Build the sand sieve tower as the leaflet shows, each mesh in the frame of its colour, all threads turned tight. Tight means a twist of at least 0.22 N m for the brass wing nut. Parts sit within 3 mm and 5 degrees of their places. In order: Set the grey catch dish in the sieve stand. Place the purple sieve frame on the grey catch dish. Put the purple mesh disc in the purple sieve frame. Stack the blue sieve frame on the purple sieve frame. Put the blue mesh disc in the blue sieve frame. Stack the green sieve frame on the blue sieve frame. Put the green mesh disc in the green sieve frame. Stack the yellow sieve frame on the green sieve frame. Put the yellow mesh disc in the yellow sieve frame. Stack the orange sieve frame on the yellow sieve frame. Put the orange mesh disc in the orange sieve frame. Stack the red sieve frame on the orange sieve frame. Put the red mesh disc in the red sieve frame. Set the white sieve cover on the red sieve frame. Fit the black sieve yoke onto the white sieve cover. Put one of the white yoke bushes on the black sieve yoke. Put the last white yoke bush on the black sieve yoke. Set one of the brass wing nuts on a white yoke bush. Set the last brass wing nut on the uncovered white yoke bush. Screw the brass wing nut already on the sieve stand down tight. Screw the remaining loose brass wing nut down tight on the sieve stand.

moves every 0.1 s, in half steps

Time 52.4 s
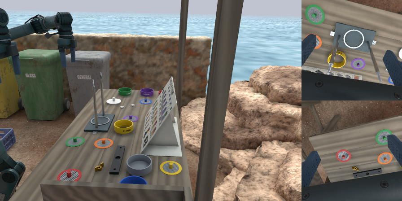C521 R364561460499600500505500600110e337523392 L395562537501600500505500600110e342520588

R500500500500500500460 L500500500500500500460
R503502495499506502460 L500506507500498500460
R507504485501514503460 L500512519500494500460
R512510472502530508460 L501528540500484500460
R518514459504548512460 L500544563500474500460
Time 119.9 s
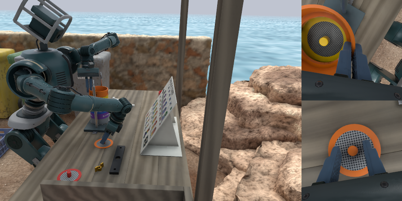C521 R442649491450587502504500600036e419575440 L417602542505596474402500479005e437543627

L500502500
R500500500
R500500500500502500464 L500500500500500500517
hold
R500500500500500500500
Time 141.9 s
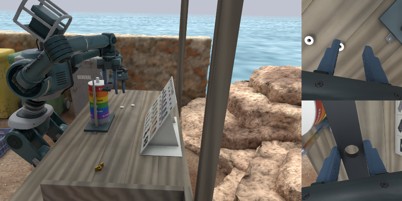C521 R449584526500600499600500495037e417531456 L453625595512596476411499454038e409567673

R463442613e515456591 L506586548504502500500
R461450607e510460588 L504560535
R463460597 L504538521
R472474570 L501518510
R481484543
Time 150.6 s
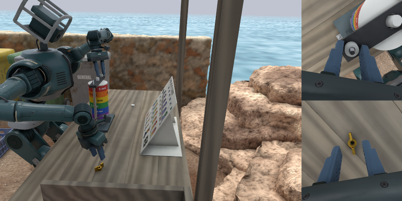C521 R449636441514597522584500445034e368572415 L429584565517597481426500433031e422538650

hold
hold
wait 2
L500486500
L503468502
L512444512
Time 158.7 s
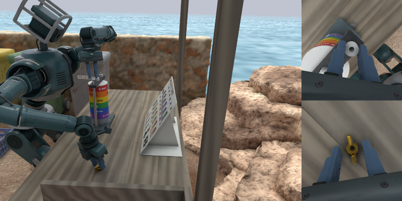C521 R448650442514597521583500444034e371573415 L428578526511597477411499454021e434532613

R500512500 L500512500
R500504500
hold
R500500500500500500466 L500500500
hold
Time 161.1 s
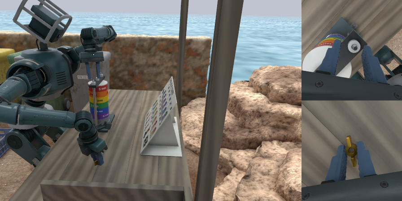C521 R448642443515597521583500444018e369572415 L430576527513596476413500450035e433531614

R501396545 L561444546491472495500
R502398574 L588474571492468493500
R503406595500498500500 L597508586494470494500
R502414606e544468508 L595532590494474494500
R499422611e549456511 L587550588494478494500
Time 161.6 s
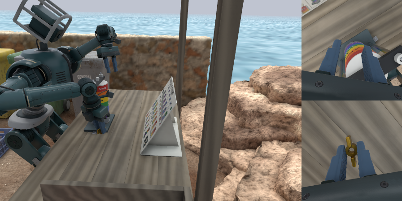C521 R449616464515597521583499444018e374568416 L452575547524594475429500430035e431535632

R496426612e558454516 L583558587496480495500
R493428613502498501500e562454521 L578568584496482495500
R492428614e569446530 L577572581497482493500
R489428615e568438538 L574578579497484493500
R488428614 L576580576497486493500
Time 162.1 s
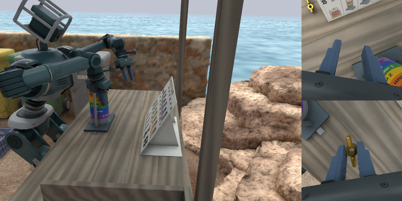C521 R447597494514597521583500445018e390554423 L472593568532591476440500420035e428548650

R485430615 L576584571497486493500
R482432615 L577586565497486493500e491542527
R479434616 L579588559496484495500
R477436617e549428581 L581590551497484493500
R471442618500498500500e541428587 L584594539497486493500
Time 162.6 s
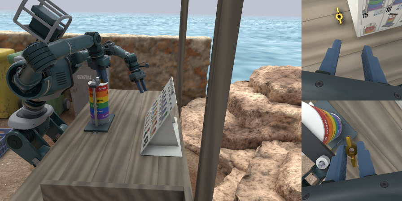C521 R442581521514597521583500445018e406536440 L491614583539589477451500413035e426561657

R467448620e537432594 L586594524497486493500
R462458622e531442600 L582586503499486495500
R459470622e524448603 L575572484499488495500
R457488614e518460597 L555548479499492495500
R459500599e513470587 L535526481
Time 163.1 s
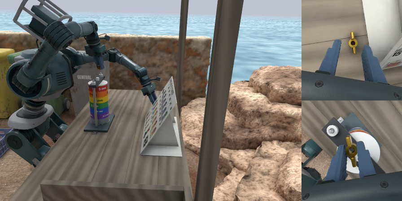C521 R431572556514597521584500445018e414521467 L511635584545587481460500408035e434571647

R467508571e507480562 L517510487
R479510543
R491506518
hold
hold
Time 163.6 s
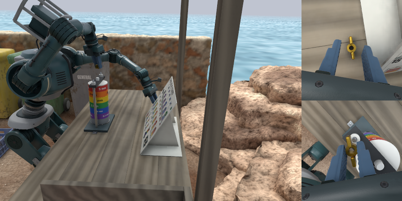C521 R427574564514597522584500445018e415518477 L513636583546587480460500408035e436572645

hold
hold
R503506502
R507510504
R510514506
R510516506 L501504498
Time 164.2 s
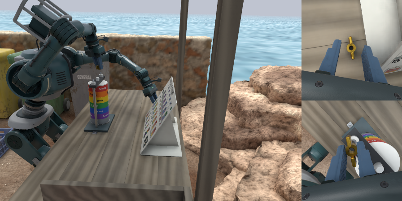C521 R429575565514597522584500445018e416519478 L513636583546587480460500408035e436572645

R507518504 L501520494
R503518502 L501540491500504500500
R500518500 L501552494
R500518500 L501550498
R500516500 L500538500
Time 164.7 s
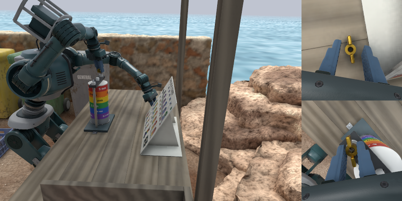C521 R429580565514597522584500445018e417520478 L513645581545587480459500409035e437576643

R500516500 L498526499
hold
L500504500
hold
L502500501500500500465
hold
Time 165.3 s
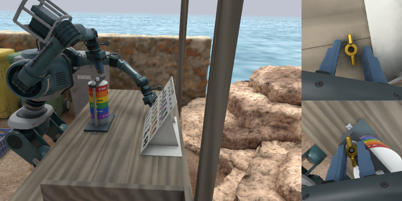C521 R430581565515596522584500445018e418520478 L513649581546587480459500409035e437578642

L500500500
hold
hold
hold
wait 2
R500506500500546500500
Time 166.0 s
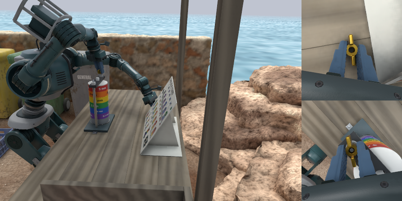C521 R430581565515596522584500445018e418520478 L513649581546587480459500409017e437578642

R500504500500584500528
R500504500500568500500
R500500500500528500500
hold
hold
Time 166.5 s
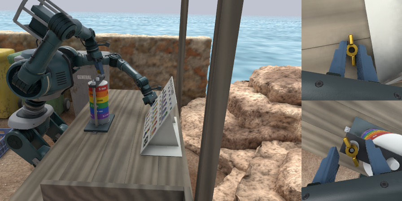C521 R430581565522596514555500416046e412514484 L513649581546587480459500409017e437578642

R500500500
R500500500498500503500
R496500507486500524500
R486498512472500544500
R467498508477496535500
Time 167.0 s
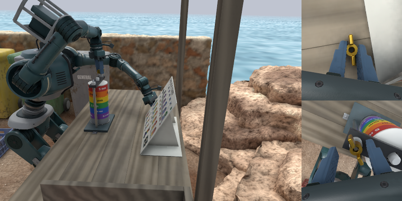C521 R428581566507600504555500416046e416517490 L513649581546587480459500409017e437578642

R452498502491492515500e496496519
R457500514499492502500e488488516
R469500540502492501500
R506500552500492500500
R538500546500492500500
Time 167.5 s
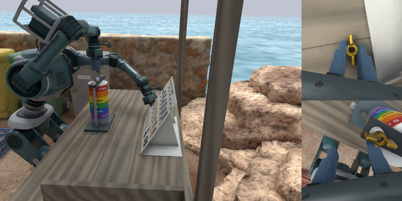C521 R421581572500600500560500420046e416517498 L513648581546587480459500409017e437578642

R554502516500492500500
R547502484503490499500
R521500457503492499500
R494500448501492498500
R462502454498492499500
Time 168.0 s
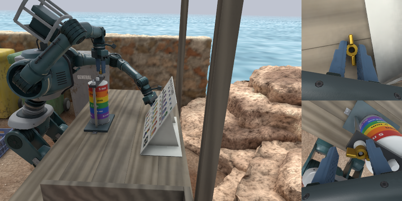C521 R428581567500600501567501425046e419520494 L513649581546587480459500409017e437578642

R447500475498492499500
R451500508497492501500
R465500535499492502500
R497500552502492501500
R530500551502492501500
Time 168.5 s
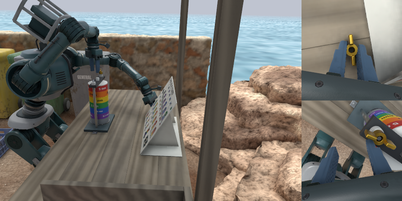C521 R421581572500600500572500430046e417518496 L513648581546587480459500409017e437578642

R552500526502490501500
R549500492501490498500
R525500462501492498500
R501500447501492498500e496492449
R470502449499492502500
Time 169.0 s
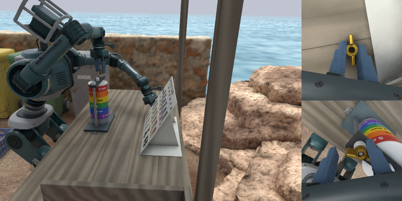C521 R428581567500600501577501436046e420521493 L513649581546587480459500409017e437578642

R450500467500492500500
R450500498498492499500
R459500529499492502500
R490500552499492502500
R522498557502492501500
